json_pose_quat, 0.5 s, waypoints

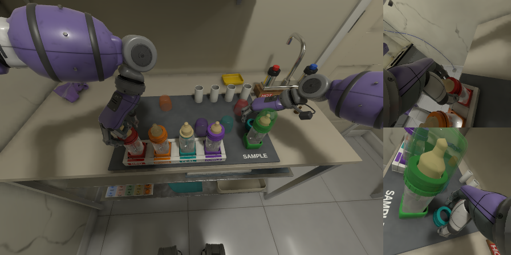R 522 -275 39, 0 -1 -100, 52 85 0, 63, tips 15 8 124, 24 86 126, 6 86 126, -10 40 66. L 414 174 145, -3 -3 -100, 74 -68 0, 47, tips 24 -15 124, 23 -80 126, 5 -76 125, -10 -43 56. Base. Head -3 53. Camera 167 -3 487, 61 -3 -80, -5 -100 0
{"right": {"position": [0.522, -0.275, 0.039], "rotation": [0.001, 0.271, 0.963, -0.003], "gripper": 0.063, "thumb": [0.015, 0.008, 0.124], "index": [0.024, 0.086, 0.126], "middle": [0.006, 0.086, 0.126], "ring": [-0.010, 0.040, 0.066]}, "left": {"position": [0.414, 0.174, 0.145], "rotation": [0.007, 0.915, 0.403, -0.018], "gripper": 0.047, "thumb": [0.024, -0.015, 0.124], "index": [0.023, -0.080, 0.126], "middle": [0.005, -0.076, 0.125], "ring": [-0.010, -0.043, 0.056]}, "base": [0.000, 0.000, 0.000], "head": [-0.048, 0.920]}

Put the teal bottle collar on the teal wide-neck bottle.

{"right": {"position": [0.522, -0.275, 0.032], "gripper": 0.030, "thumb": [0.016, 0.036, 0.120], "index": [0.023, 0.069, 0.124], "middle": [0.006, 0.069, 0.123], "ring": [-0.010, 0.040, 0.063]}, "left": {"position": [0.423, 0.172, 0.200], "rotation": [0.002, 0.863, 0.505, -0.017], "gripper": 0.062, "thumb": [0.016, -0.008, 0.125], "index": [0.024, -0.085, 0.126], "middle": [0.006, -0.086, 0.125], "ring": [-0.010, -0.040, 0.064]}}
